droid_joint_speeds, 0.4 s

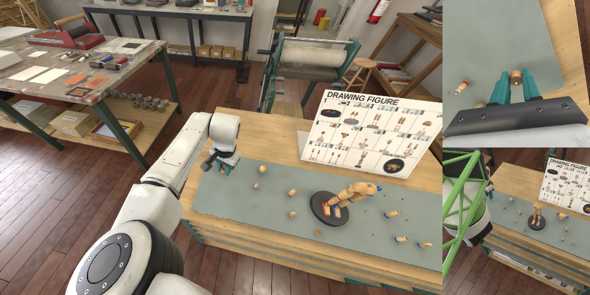R joints -65 71 95 80 -72 -82 15, 815 179 903, 0 0 -100, 52 85 0, 26. Torso joints 507. Base. Camera 518 194 1422, 62 -1 -79, -1 -100 0

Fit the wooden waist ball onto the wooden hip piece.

[0.10, 0.14, 0.03, 0.61, -0.08, -0.16, -0.05, 1.00, 0.001, 0.000, 0.000, 0.000]
